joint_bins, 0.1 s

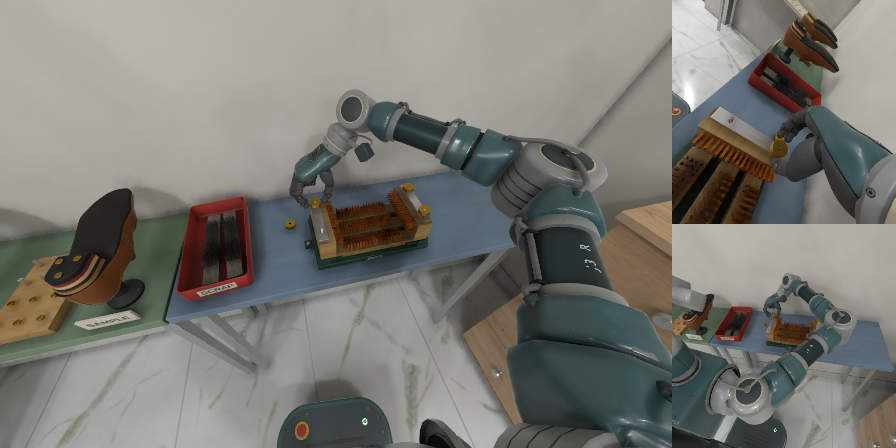R joints 93 33 -88 83 120 -69 -52, 552 -4 920, 0 0 -100, -13 99 0, 33, tips 15 23 125, 24 70 125, 6 71 125, -10 41 66, -22 39 60. Torso joints 580. Base. Camera 132 -11 1299, 66 -7 -75, -11 -99 0

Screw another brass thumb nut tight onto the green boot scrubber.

127 125 130 124 130 123 120 87 128 128 128 128 128 128 128 128 128 128 128 128 128 128 128 128 128 128 128
